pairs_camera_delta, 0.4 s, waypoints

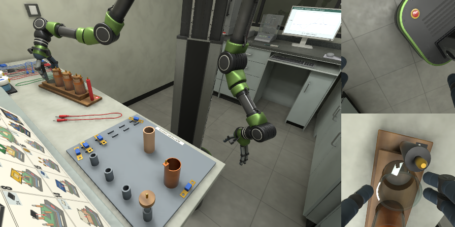R -686 -229 981, -5 82 57, 18 -55 81, 64, tips 0 -41 145, 12 40 147, -12 40 147. L 337 198 926, -11 74 67, -41 -64 65, 126, tips 0 75 145, 12 -74 147, -12 -74 147. Base. Camera 1337, 6 -83 -56

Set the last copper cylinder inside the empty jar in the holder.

R: position x=+25 y=-43 z=-51 rotation rx=-0.5 ry=-0.2 rz=+0.2 grip=-6 thumb thumb_x=+0 thumb_y=+5 thumb_z=+0 index index_x=+0 index_y=-4 index_z=+0 middle middle_x=+0 middle_y=-4 middle_z=+0 | L: position x=+1 y=+1 z=+0 rotation rx=-0.1 ry=-0.1 rz=+0.1 | base forward=+0 left=+0 turn_left=+0.0
